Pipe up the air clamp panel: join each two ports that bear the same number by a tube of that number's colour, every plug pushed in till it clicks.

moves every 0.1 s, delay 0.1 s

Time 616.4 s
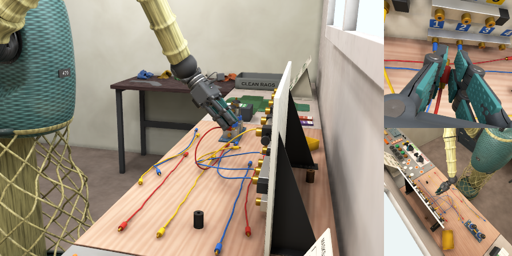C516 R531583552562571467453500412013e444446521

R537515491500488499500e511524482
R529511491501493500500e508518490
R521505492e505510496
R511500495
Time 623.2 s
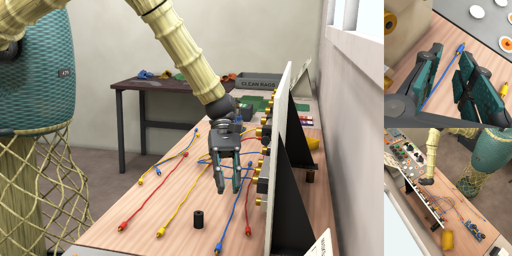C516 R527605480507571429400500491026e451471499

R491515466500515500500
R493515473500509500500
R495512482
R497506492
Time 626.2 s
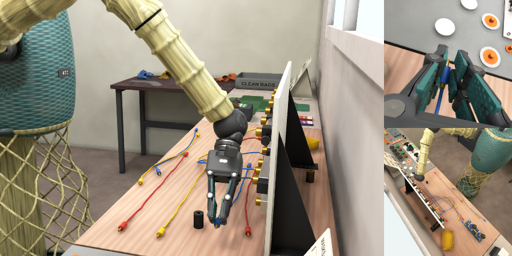C516 R518607450485571431402500521013e446477485

R492447493500490500500
R491448493500491501500
R492448494500490501500
R492448494500490500500
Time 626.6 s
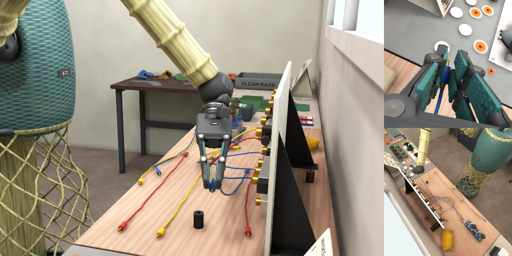C516 R515587447495571429400501507013e433457482

R491448494499490500500
R491448493499490500500
R492448493500490501500
R491448493500490501500
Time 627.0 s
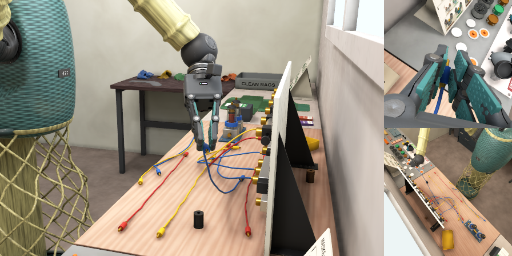C516 R511561444508570429401501489013e416441479

R491448493500490500500
R491448494500490500500
R492448495500490500500
R493448499500490500500
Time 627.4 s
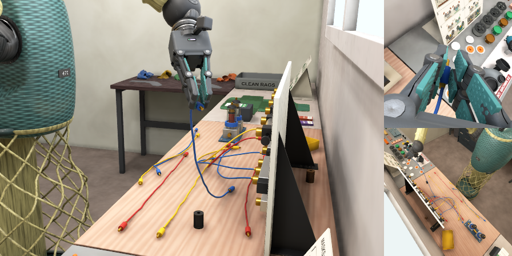C516 R507538441519571432404500474013e397429475

R495449505500490500500
R500456519500490500500
R505468534500490500500
R511486544499490500500
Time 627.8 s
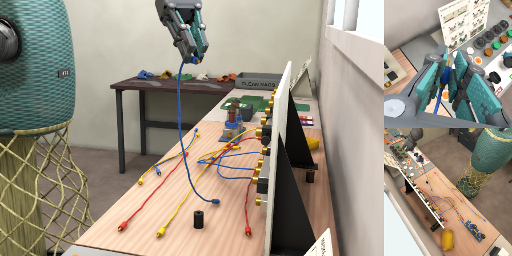C516 R504516444529571436409500459013e380422474

R514503549499489500500
R515516548500489500500e515496514
R515523545501490500500
R514529543501490500500
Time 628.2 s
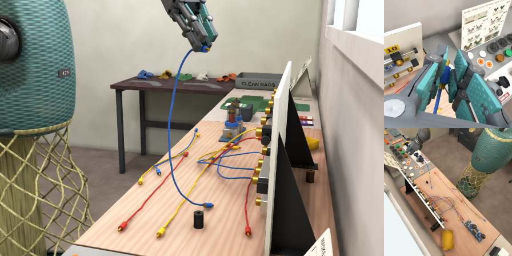C516 R509514462538570440416500446013e383419480

R514532541501489500500
R514534539500489500500
R513536538500489500500
R513536538501489500500
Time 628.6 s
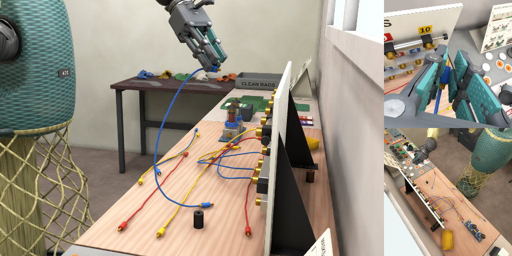C516 R516529482548570447426500432013e393421484

R513536538501489500500
R513536537500489500500
R513535538500489500500
R513535538501489500500e529520503
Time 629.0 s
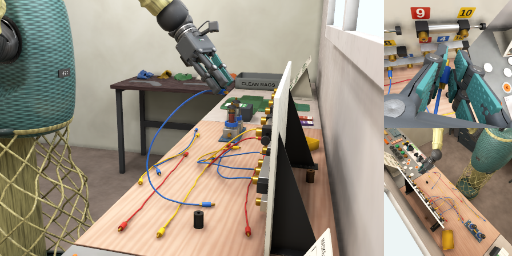C516 R521543497555570455437499422013e407426488

R513536537501489500500e530523501
R513536537500489500500e531523504
R513536537500489500500
R514535537501489499500
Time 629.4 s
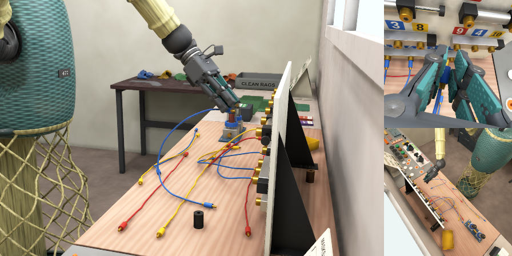C516 R527559514561571464450499413013e420435491

R514536536501490499500
R516537534500490500500
R519538529500490500500e530533505
R525533515500493500500e525533500
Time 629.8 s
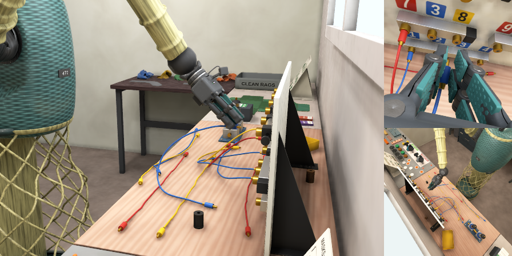C516 R534578532566571476466499406013e434447495

R528527501
R525515494501499499500
R520504493
R511499495
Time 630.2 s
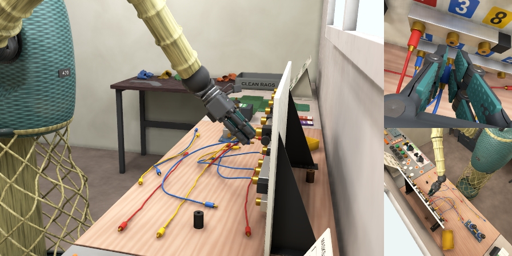C516 R544589535568571480473500404013e444459496

R503498498
hold
hold
hold
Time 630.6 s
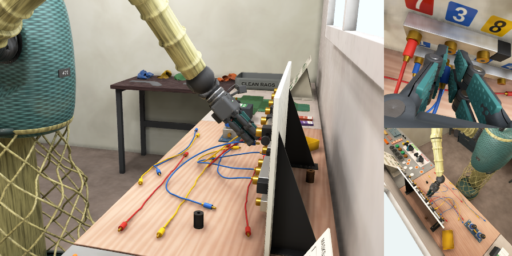C516 R548589534568570481473500404013e444460496

hold
hold
R502500500
R503500499500499500500
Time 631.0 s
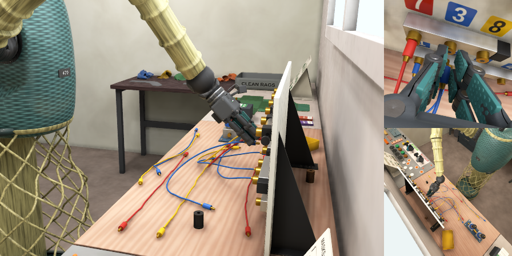C516 R548589534568570481473500404013e444460496

R504500499
R504499499
R505499499
R506499499
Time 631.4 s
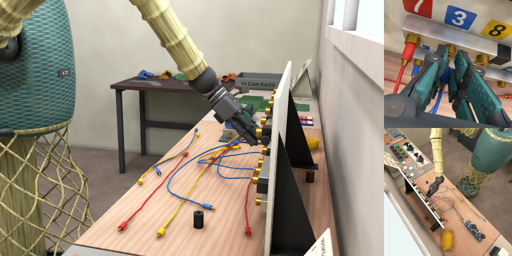C516 R550589533569570481474500404013e445460497

R506500498
R507500498
R507499498
R509499497
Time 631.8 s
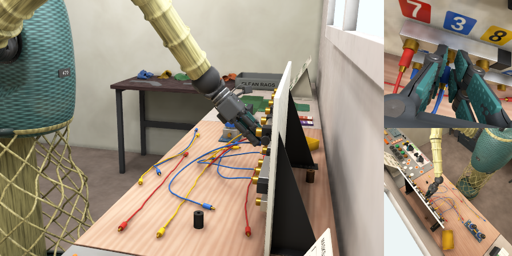C516 R552589533568571482474500403013e445460498

R511499496499500499500
R513499496
R515499495
R517500495
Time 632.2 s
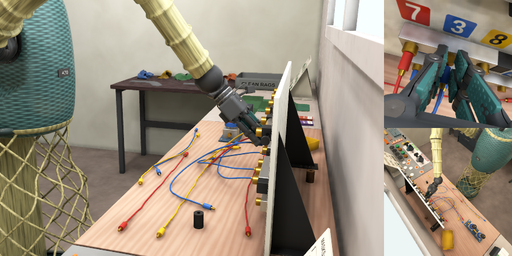C516 R554589533567572482474500403013e446460500

R517500494
hold
hold
R515500495
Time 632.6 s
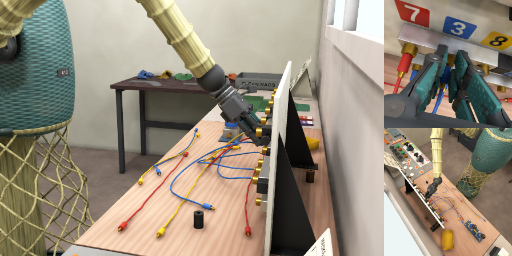C516 R554589532566573482474500403013e446459501

hold
R517500495
R518500494e503511493
R518500494
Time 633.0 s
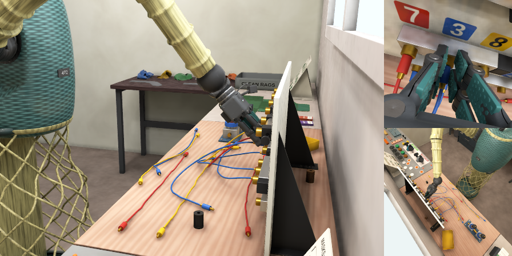C516 R555589532566573482474500403013e447460501

hold
hold
R511500496
R505500498
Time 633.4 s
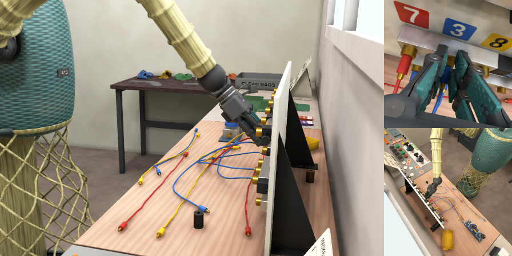C516 R555589532566573482474500403013e446460501

R501500499
R498500500
R498499501
hold
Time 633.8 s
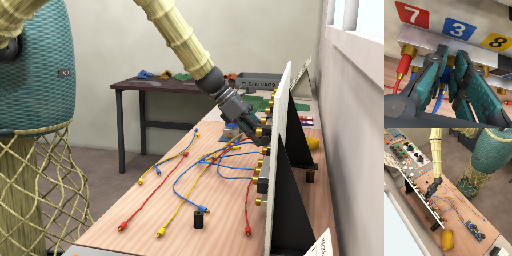C516 R555589532568571482474500403013e446461498

hold
R499499500
hold
R499499500
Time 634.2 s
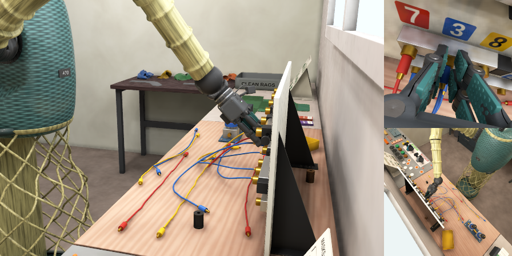C516 R555589532569570482474500403013e446461498

hold
R499499500500500500513
hold
hold
hold
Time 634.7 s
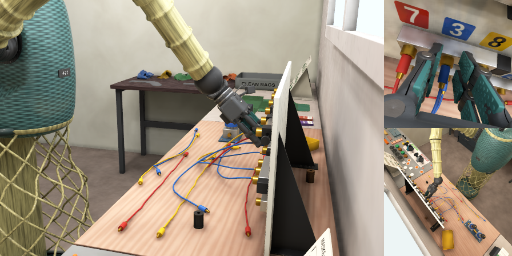C516 R554589532569570482474500403026e446461498

R497497502
R489490503
R480483504500501500500
R472481503500503500500
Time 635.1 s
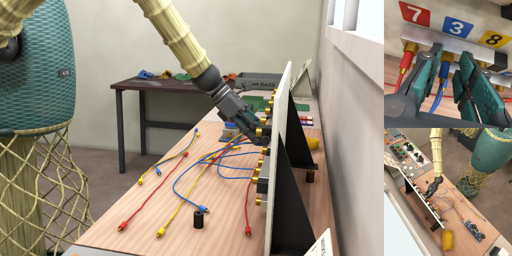C516 R551586533569570481474500403026e444459498

R467489499500506500500
R464507490500510500500e493497491
R463521483500513501500e499508489
R463527480500514501500e503512490
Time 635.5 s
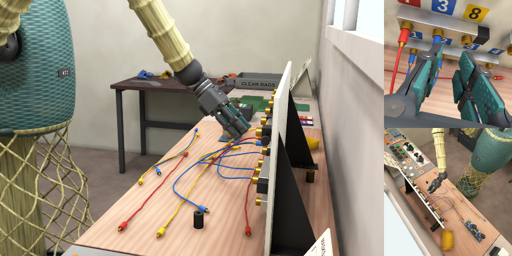C516 R538584532567570475465500406026e439453495

R464526480500515500500e504513491
R463526481500515500500e505515492
R463528481500514501500e505516492
R465528480499514501500e506517492
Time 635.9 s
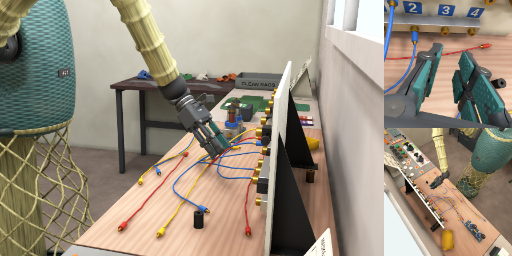C516 R522595523560570462446501416026e440458490

R467528479499514500500
R470527480500513500500
R477524482500510501500
R489520486500505501500
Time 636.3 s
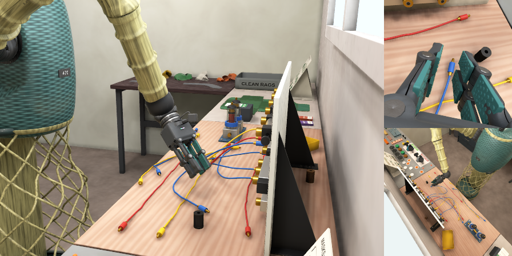C516 R506609513550571450429500430026e442467486

R497514490500502500500
R500506495
R500501499
hold
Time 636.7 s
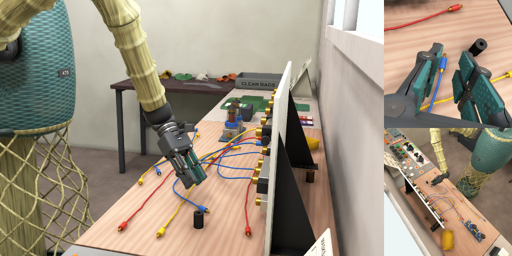C516 R504614509548571448427500432026e444471484

R500500501
hold
hold
R501499501
hold
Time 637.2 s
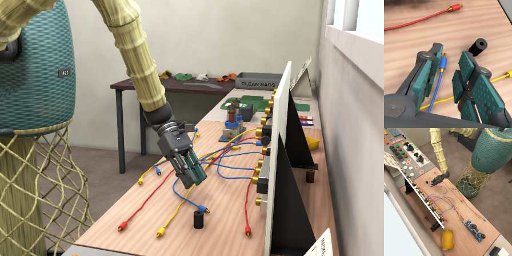C516 R504614509548571448427500432026e444471484

hold
hold
R508511492500499500500
R515521484500498500500
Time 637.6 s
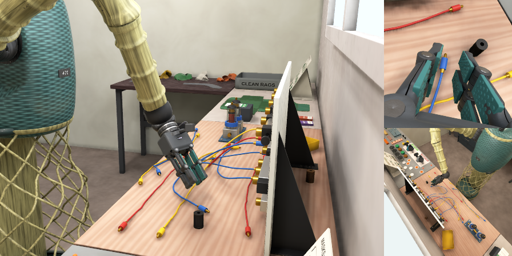C516 R505614509548571448427500432026e444471485

R515527484500498500500
R511528488e506525493
R506523494500499500500
R501516498
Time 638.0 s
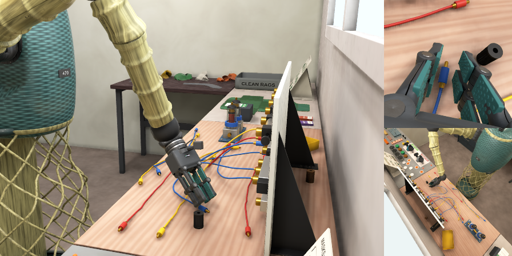C516 R511626503549571449428500431026e446481482

R500508500
hold
R500502500
R500502500500500500474
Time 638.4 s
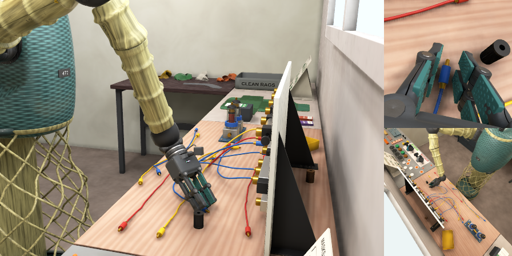C516 R511629502549571449429499430026e448484482

hold
hold
hold
hold
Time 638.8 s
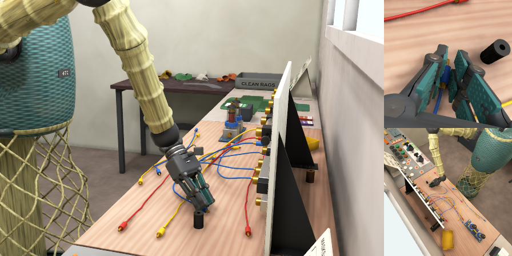C516 R511629503549571449429499430013e448484482

hold
R500488500
R501475500501499500500
R507470505500493500500
R514474510499486499500
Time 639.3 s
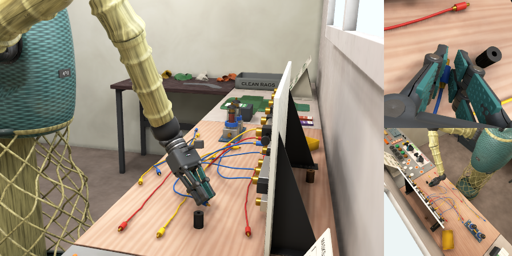C516 R512622503550571451430500429013e446480482

R523485515500483500500
R529494517500482500500e499497500
R532497518500481499500
R533498516500481499500
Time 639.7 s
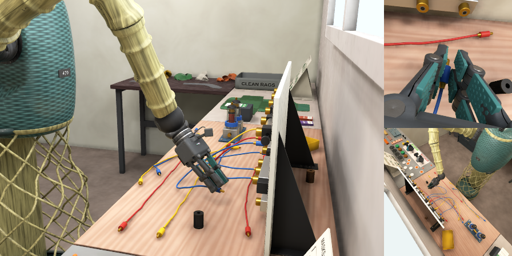C516 R523616509562570465451499413013e444473483

R534499508500482499500
R534500500500485500500
R528500495500491500500
R521500495
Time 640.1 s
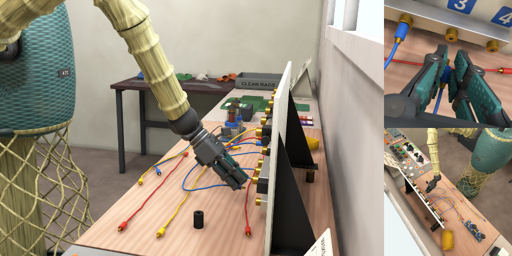C516 R536616512568570479471499404013e445475483

R511500497e501505498
Re499503496
R500499500
hold
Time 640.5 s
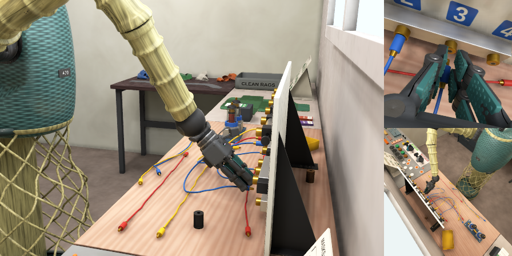C516 R541616511569570481474499403013e445477483

hold
R501500500
R503500499
R504500499
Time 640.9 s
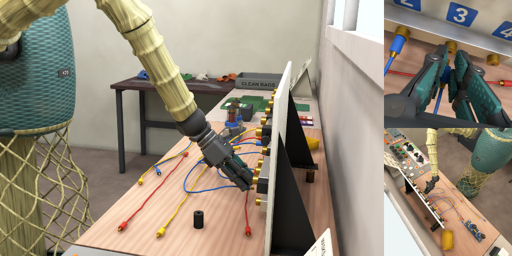C516 R542616511569570481474499403013e445477483

R504500499500499499500
R505499499
R506499498
R507500498
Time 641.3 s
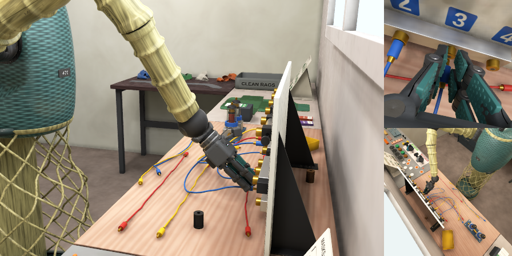C516 R544616510570569482475500403013e446477483

R507500499
R507500498
R509499498
R512499497
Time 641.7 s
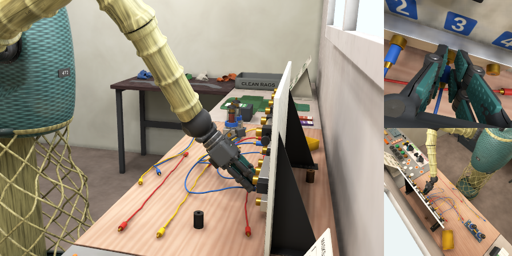C516 R546616509569570482475500403013e447477485

R514499496
R515499496
R518499495
R518500495
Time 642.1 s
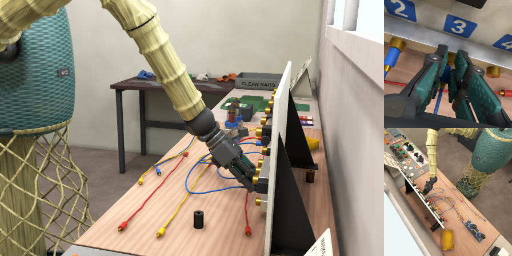C516 R547616509567572483475500403013e448477487

R518500496
hold
hold
R519500495
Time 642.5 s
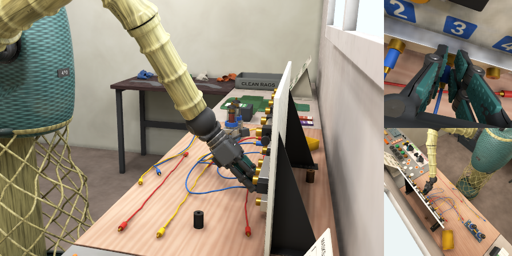C516 R548616509567572482475500403013e448476488

R520500495499500496500
R520500495
hold
R518499494
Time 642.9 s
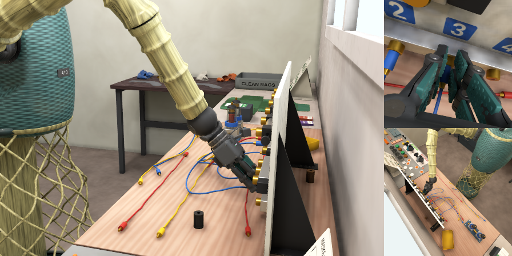C516 R548616509566573483475500403013e449476489

hold
R517499495
R512500497
R506500499
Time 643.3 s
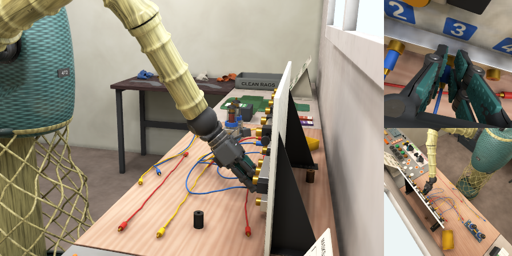C516 R548616509566573483475500403013e449476489

R501500500
R499500501
R498499501
hold
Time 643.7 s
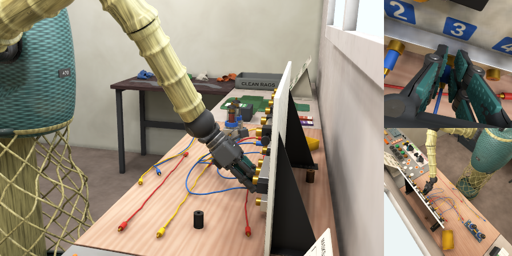C516 R548616509569570482475500403013e448477486

hold
R499499501500500500513
hold
hold
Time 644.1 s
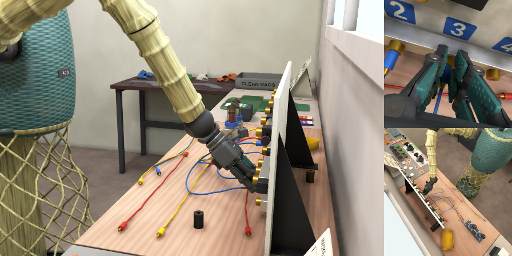C516 R548616509569570482475500403018e447478486

hold
R495496502
R488487504e491488494
R482475505500502500500
